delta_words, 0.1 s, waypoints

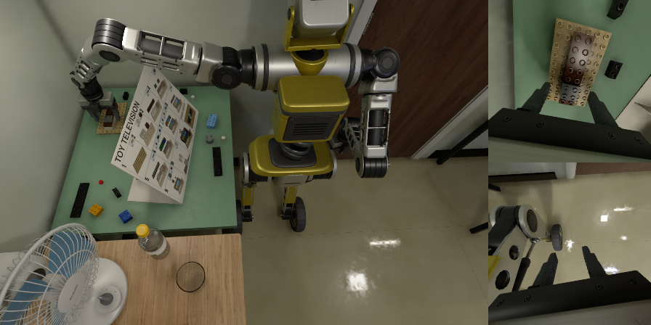R 471 1079 703, 0 100 0, 97 0 25, 48. L -505 873 709, 0 100 -1, 100 0 8, 72. Base. Camera 1677, 3 86 51, 100 -4 0

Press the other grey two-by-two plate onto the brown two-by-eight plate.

R right 0 tipaway 0 L right 2 up 18 away 2 tipaway 0 close 1 B500500500
